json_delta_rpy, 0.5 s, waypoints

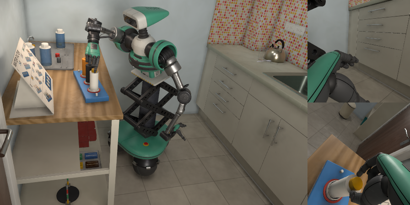R 573 163 1003, 8 -3 -100, 45 89 1, 21, tips 14 23 124, 16 73 125, 6 44 63, -10 42 57, -22 41 51. L -112 350 433, -77 32 -55, 60 63 -48, 96, tips 15 12 123, 21 -106 124, 4 -106 125, -13 -107 122, -28 -104 102. Base. Camera 1255 1326 1532, -63 -62 -47, -74 66 12

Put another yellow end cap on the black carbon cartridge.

{"right": {"position": {"x": 0.0, "y": -0.5, "z": 16.5}, "grip": 0.27, "thumb": {"thumb_x": 0.8, "thumb_y": -5.0, "thumb_z": 0.0}, "index": {"index_x": -1.0, "index_y": 2.1, "index_z": 0.0}, "middle": {"middle_x": 0.0, "middle_y": -0.5, "middle_z": 9.8}, "ring": {"ring_x": 0.0, "ring_y": -1.5, "ring_z": 7.8}, "little": {"little_x": 0.7, "little_y": -1.7, "little_z": 5.8}}, "left": {"position": {"x": -0.6, "y": 0.0, "z": 0.0}, "rotation": {"roll": 0.1, "pitch": -0.3, "yaw": 0.0}}, "base": {"forward": -0.3, "left": -0.6, "turn_left": 0.0}}
